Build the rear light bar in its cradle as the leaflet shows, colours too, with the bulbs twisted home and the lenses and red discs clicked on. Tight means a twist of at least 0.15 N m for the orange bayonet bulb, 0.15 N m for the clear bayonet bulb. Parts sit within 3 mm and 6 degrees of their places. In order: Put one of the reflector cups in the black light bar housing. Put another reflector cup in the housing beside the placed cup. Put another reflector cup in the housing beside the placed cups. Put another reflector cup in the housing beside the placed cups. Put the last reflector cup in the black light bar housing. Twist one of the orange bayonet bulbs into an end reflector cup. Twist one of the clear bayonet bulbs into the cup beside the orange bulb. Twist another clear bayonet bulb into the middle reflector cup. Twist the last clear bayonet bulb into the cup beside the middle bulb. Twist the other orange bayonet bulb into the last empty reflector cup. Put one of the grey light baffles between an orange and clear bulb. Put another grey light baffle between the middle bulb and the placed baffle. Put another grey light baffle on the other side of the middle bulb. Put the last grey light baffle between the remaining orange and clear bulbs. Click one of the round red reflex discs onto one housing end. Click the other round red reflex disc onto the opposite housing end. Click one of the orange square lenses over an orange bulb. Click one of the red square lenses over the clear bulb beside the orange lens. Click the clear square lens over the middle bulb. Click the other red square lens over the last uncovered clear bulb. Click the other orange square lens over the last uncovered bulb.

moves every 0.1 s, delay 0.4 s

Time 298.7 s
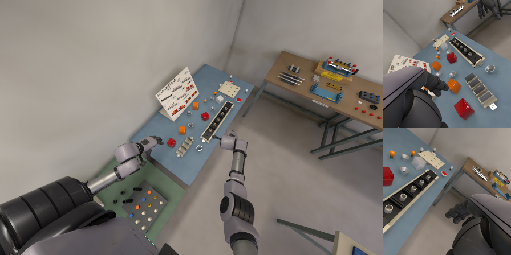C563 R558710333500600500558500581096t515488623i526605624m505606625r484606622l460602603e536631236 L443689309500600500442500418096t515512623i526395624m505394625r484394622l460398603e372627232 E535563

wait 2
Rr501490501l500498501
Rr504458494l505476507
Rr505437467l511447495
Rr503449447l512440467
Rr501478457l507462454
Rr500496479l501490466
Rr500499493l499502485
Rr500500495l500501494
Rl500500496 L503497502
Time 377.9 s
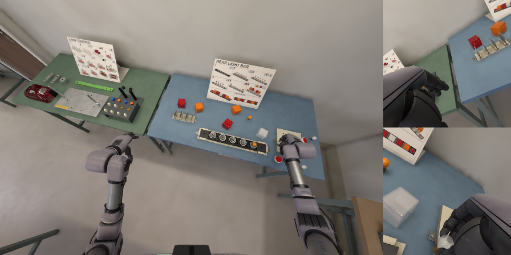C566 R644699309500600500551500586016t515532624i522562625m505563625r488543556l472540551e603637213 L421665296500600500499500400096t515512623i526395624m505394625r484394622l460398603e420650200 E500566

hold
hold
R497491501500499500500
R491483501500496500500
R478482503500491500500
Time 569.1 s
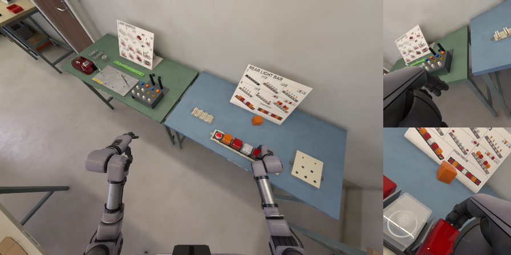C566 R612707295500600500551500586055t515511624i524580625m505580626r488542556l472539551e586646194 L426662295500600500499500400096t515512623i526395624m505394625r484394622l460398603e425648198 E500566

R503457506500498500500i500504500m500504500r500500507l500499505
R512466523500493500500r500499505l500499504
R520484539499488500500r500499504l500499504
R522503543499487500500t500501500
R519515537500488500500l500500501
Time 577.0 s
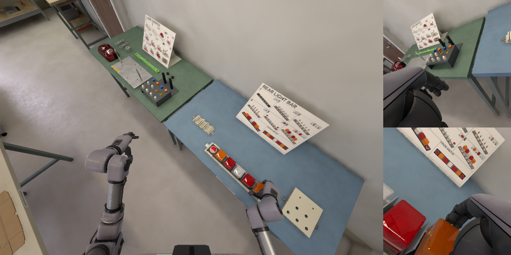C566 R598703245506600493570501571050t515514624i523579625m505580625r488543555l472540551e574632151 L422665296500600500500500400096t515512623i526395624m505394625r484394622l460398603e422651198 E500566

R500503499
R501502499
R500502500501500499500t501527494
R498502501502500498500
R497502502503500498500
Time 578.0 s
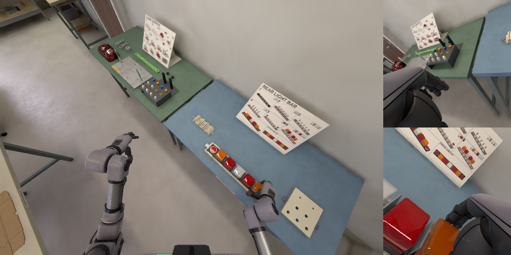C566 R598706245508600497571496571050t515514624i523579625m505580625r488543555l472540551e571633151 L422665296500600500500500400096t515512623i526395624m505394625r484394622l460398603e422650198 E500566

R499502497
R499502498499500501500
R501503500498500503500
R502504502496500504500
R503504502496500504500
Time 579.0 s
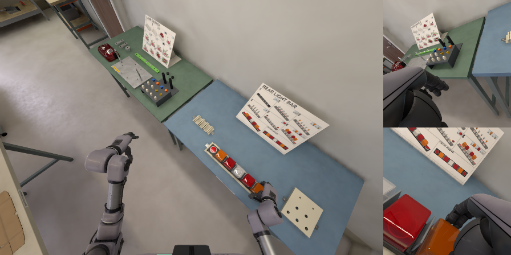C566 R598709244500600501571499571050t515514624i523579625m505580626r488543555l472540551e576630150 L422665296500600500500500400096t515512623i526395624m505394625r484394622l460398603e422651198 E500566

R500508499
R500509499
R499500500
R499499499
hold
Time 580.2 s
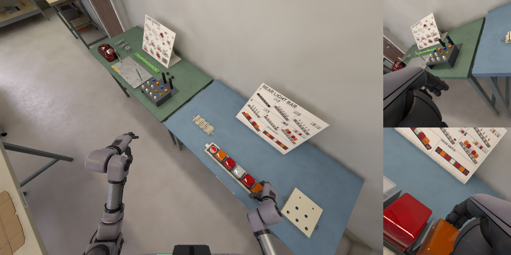C566 R598710244500600501570500571052t515513624i523579625m505579625r488543555l472540551e576630151 L422665296500600500500500400096t515512623i526395624m505394625r484394622l460398603e422650198 E500566

Ri500501500m500501500
R500497500t500499500
R500490500t500496500i500503500m500503500
R500481500t500493500i501507500m500507500r500498504l500499503
R500468500t500492500i501510500m500510500r500499505l500499504
R499458500t500491500i501510500m500510500r500499505l500499504
R499452499r500499505l500499505
R496452496r500499505
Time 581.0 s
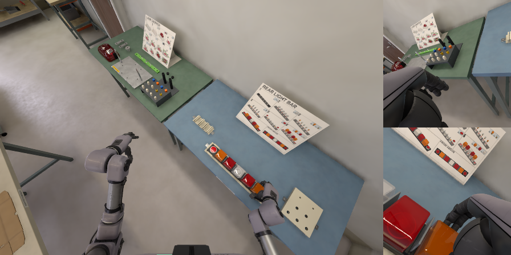C566 R598707244499600500570500571058t515509624i524582626m505583626r488543555l472540551e577630150 L422665296500600500500500400096t515512623i526395624m505394625r484394622l460398603e422650198 E500566

R485467485r500499504l500499503
R474484475499501499500r500499503
R474495475
R482499484
R493500492
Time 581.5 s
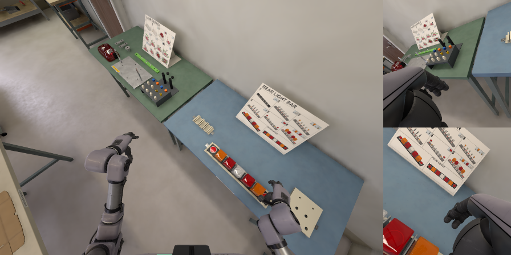C566 R597684243500600501570500571080t515499624i525594626m505594626r489541564l473538558e588619145 L422665296500600500500500400096t515512623i526395624m505394625r484394622l460398603e422650198 E500566

hold
hold
hold
hold
hold
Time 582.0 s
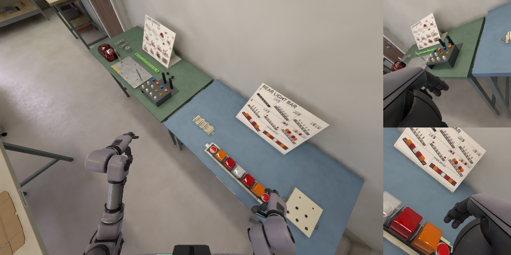C566 R588682233501600500571500571080t515499624i525594626m505594626r489540566l473537559e565618136 L422665296500600500500500400096t515512623i526395624m505394625r484394622l460398603e422650198 E500566

hold
hold
hold
hold
hold
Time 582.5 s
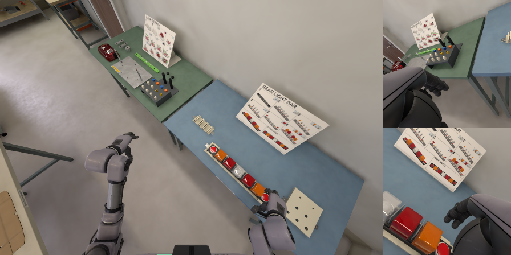C566 R588682233500600500571500571080t515499624i525594626m505594626r489540566l473537559e565617136 L422665296500600500500500400096t515512623i526395624m505394625r484394622l460398603e422651198 E500566

hold
hold
hold
hold
hold
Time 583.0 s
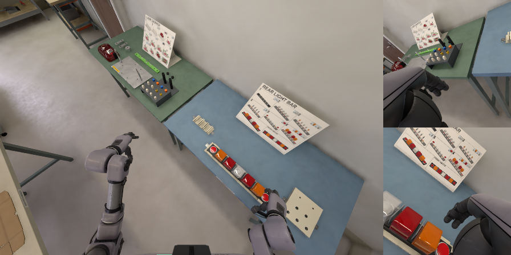C566 R588682233500600500571500571080t515499624i525594626m505594626r489540566l473537559e565617136 L422665296500600500500500400096t515512623i526395624m505394625r484394622l460398603e422651198 E500566

done
